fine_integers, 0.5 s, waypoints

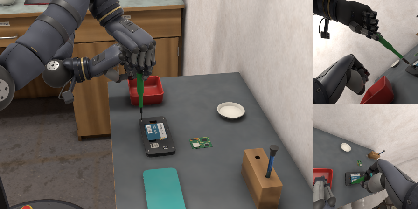R 411 -50 1023, 1 -9 -100, 93 -38 4, 3, tips 15 34 124, 16 59 125, 6 45 63, -10 43 56, -22 42 50. L 405 64 962, 84 25 -49, -51 3 -86, 0, tips 21 -44 80, 18 -48 125, 6 -43 74, -10 -40 67, -22 -39 60. Base. Camera 509 -868 1489, -6 83 -56, 100 7 -1
41118,-5026,102344,25422,17067,-590,268,1545,3424,12421,1569,5883,12518,640,4502,6291,-1028,4301,5587,-2207,4212,5038,40484,6432,96226,-16085,14339,-6666,0,2092,-4434,8035,1762,-4791,12461,605,-4336,7432,-1008,-3985,6659,-2232,-3868,5992,0,0,0

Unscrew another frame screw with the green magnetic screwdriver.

41040,-5073,101879,25419,17075,-598,0,1781,5223,11815,1869,4020,11794,635,4512,6297,-1062,4237,5562,-2168,4216,5036,40474,6402,96226,-16081,14339,-6662,0,2097,-4401,7983,1723,-4765,12435,602,-4318,7481,-1006,-3985,6650,-2205,-3891,6005,22,-5,-2
